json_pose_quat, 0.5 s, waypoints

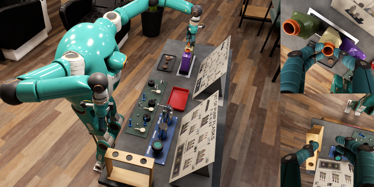R 269 -434 1092, 0 0 -100, -26 97 0, 36, tips 0 -27 145, 12 26 147, -12 26 147. L 486 495 1000, -4 9 -100, 46 -88 -10, 17, tips 0 21 145, 12 -14 146, -12 -13 146. Base. Camera 605 -985 1866, -23 69 -69, 95 31 0
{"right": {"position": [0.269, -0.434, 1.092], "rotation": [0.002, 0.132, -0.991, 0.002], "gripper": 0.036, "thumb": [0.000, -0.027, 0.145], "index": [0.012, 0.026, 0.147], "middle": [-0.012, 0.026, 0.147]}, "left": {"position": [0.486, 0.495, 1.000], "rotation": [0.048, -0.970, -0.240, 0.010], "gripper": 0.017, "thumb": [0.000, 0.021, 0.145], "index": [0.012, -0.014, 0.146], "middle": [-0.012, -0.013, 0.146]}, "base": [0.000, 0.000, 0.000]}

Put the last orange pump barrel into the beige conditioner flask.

{"right": {"rotation": [-0.002, 0.132, -0.991, 0.001], "index": [0.012, 0.026, 0.146]}, "left": {"rotation": [0.047, -0.970, -0.240, 0.010], "gripper": 0.024, "thumb": [0.000, 0.024, 0.145], "index": [0.012, -0.018, 0.147], "middle": [-0.012, -0.017, 0.146]}}
